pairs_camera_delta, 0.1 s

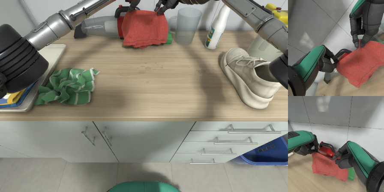R 57 -351 563, -68 37 63, -14 -91 38, 0, tips 5 45 121, 18 51 125, 7 45 63, -10 43 56, -22 42 51. L -46 -351 559, -19 21 96, -4 97 -22, 0, tips 5 -45 121, 18 -50 124, 7 -45 63, -10 -43 56, -22 -41 51. Base. Head 0 46. Camera 1293, 0 -60 -80

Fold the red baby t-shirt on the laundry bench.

R: position x=+0 y=+15 z=+6 rotation rx=+0.5 ry=+0.0 rz=-0.1 thumb thumb_x=+12 thumb_y=+9 thumb_z=-2 index index_x=+1 index_y=-14 index_z=-6 middle middle_x=+0 middle_y=-1 middle_z=+1 ring ring_x=+0 ring_y=+0 ring_z=+0 little little_x=+1 little_y=-1 little_z=+1 | L: position x=-1 y=+15 z=+5 rotation rx=+0.3 ry=-0.2 rz=+0.0 thumb thumb_x=+11 thumb_y=-10 thumb_z=-3 index index_x=+2 index_y=+12 index_z=-5 middle middle_x=+0 middle_y=+1 middle_z=+1 ring ring_x=+0 ring_y=+0 ring_z=+0 little little_x=+0 little_y=+0 little_z=+0 | base forward=+0 left=+0 turn_left=+0.0
